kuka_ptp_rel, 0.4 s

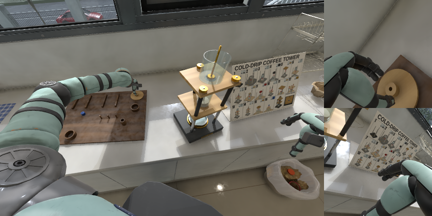R joints 64 84 -44 143 95 -99 107, 398 -226 1054, 0 0 -100, 100 0 0, 81, tips 13 -10 103, 18 89 104, 3 90 105. L joints 57 65 -67 71 66 -52 71, 607 432 840, 0 0 -100, -94 -35 1, 38, tips 12 -14 104, 20 -65 106, 5 -64 105. Torso joints 262. Base. Head 22 45. Camera 123 31 1384, 58 27 -77, 37 -93 -4

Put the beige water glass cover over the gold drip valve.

R: PTP_REL {A1 0.00, A2 0.03, A3 0.01, A4 0.05, A5 0.01, A6 0.00, A7 0.03}
L: PTP_REL {A1 -1.53, A2 -2.23, A3 -0.20, A4 -3.05, A5 -1.75, A6 3.03, A7 -1.52}
L: GRIP(38.1)
